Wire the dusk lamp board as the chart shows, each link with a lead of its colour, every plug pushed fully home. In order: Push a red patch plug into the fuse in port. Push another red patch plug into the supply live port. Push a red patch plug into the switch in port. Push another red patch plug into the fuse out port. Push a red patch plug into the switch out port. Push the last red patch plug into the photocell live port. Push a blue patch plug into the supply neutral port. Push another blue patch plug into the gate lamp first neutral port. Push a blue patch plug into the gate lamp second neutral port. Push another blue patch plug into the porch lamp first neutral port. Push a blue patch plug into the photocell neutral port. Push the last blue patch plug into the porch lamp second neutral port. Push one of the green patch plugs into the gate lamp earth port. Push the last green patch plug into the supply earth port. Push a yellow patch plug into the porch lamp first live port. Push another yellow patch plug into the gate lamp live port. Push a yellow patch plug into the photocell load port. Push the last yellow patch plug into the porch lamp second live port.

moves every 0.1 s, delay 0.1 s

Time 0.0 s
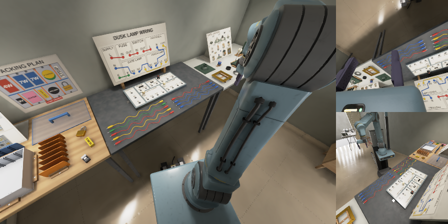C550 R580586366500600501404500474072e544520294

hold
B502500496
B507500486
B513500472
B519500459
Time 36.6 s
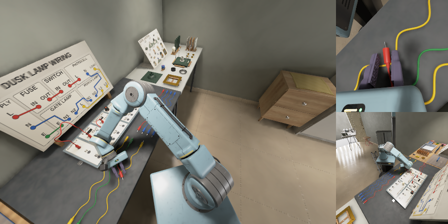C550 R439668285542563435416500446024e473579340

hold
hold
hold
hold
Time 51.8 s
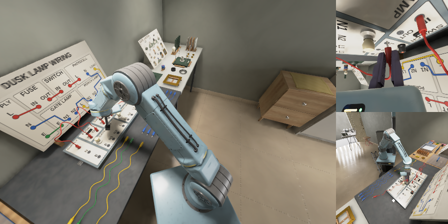C550 R405649370473583549411499454012e477553321

R480510507506496504500
R487510505503498502500
R494506503
R499503501
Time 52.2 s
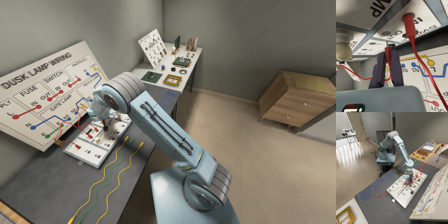C550 R397653372467577554414499449012e469559317

hold
hold
R500504500
R500507500
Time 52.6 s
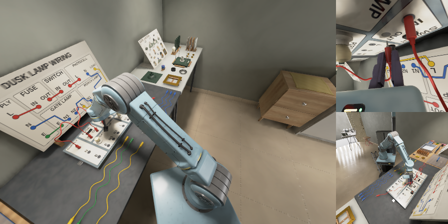C550 R397653372467577554414499449012e469559317

R500507500
R500506500
R500507500
R500507500
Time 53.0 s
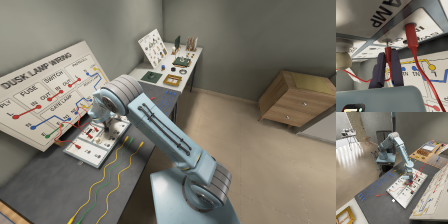C550 R397657372467577554414499449012e467561317

hold
R500503501
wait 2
R500508501
R500513501
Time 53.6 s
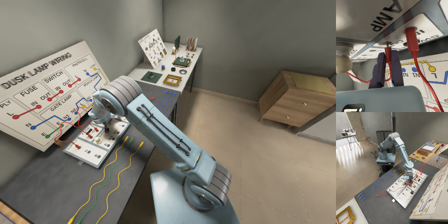C550 R397657372467577554414499449012e466562317

R500514501
R500516501
R500513501499500500500
hold
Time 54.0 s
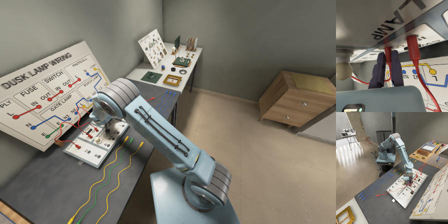C550 R397660372466576555414499449012e464564317

hold
R500507500499500500500
R499503500500500500515
R499502499500500500500
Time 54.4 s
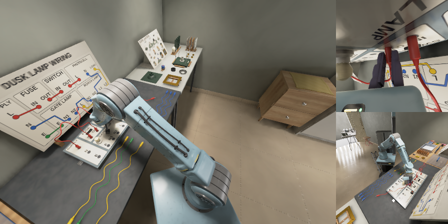C550 R397660372466576555414498449012e464563316

hold
hold
R500498500
R499494496
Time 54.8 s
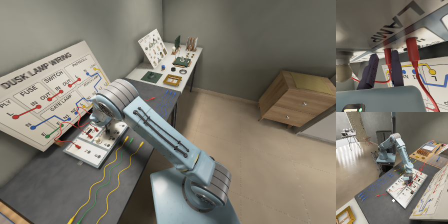C550 R397660372466576556414499449027e464563315

R501489491500501500500
R509482487499505500500
R519476487498509499500
R530477491498513498500
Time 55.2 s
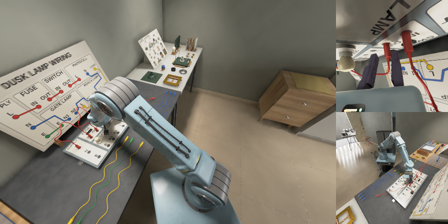C550 R399655368468576556412498452027e466559313

R538483495497517498500
R542489501497518499500
R544492505497518499500
R544494509496518499500
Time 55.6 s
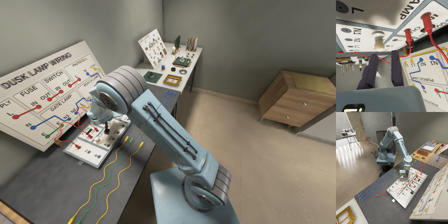C550 R414647366482579559404498473027e474549309

R544496512496518499500
R543499515496517499500
R542501517496517499500
R541501520496518500500
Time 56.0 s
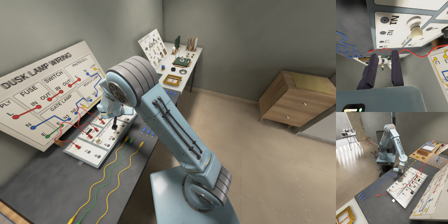C550 R433646371499582557400499500027e481545312

R539502522497518501500
R537504526497518501500
R535506529496517500500
R532507532496517501500
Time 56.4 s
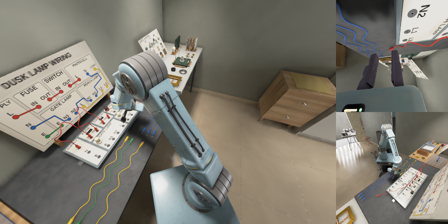C550 R450646382513585551404499527027e486544318

R530507534497518501500e512513529
R525508537497518501500
R521509539497517502500
R516511541497517502500
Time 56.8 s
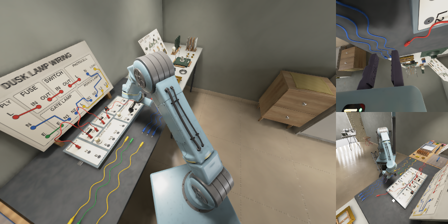C550 R463650397524588541415500552027e491550331

R511512543498517502500
R505513543498517502500
R502513542498517502500
R498513537498515502500
